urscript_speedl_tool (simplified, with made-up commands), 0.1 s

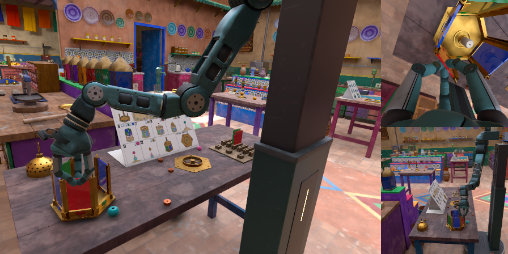R -296 338 559, -2 100 6, 68 -3 73, 1, tips 0 -8 152, 10 6 153, -7 4 151. Base. Camera 466, 2 29 96, 100 -6 0

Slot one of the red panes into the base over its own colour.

speedl(in_tool([0.001, 0.004, 0.003, 0.00, 0.00, 0.00]), a=5)
rq_move(255)
set_thumb([0.000, 0.000, 0.000])
set_index([0.000, 0.000, 0.000])
set_middle([0.000, 0.000, 0.000])
set_base([0.000, 0.000, 0.00])
